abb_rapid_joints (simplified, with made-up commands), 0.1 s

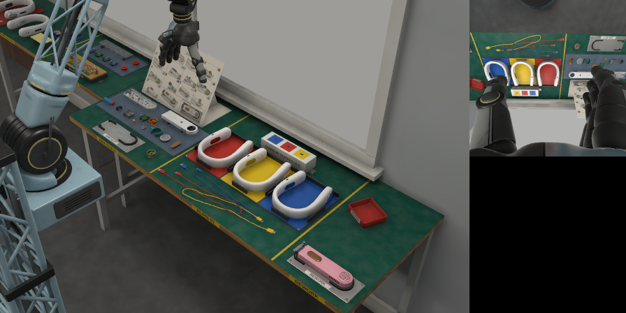R joints 2 29 23 100 -13 54 -64, 700 169 485, 0 0 -100, 0 100 0, 152, tips 0 -92 176, 30 90 178, 0 90 178, -30 90 178. Torso joints 698. Base. Camera -384 -1230 1489, 54 57 -62, 73 -68 0
MoveAbsJ [2.3,29.2,22.7,99.7,-13.4,53.8,-64.2], v10, fine, tool0;
g_MoveTo 152.3;
Set_thumb [0.0,-92.3,176.1];
Set_index [30.3,90.1,178.2];
Set_middle [0.0,90.1,178.2];
Set_ring [-30.3,90.1,178.2];
Set_torso [697.8];
Set_base [0.0,0.0,0.0];

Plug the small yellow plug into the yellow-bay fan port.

MoveAbsJ [2.3,29.4,22.7,99.4,-13.5,54.0,-64.3], v20, fine, tool0;
Set_base [4.0,0.0,0.0];
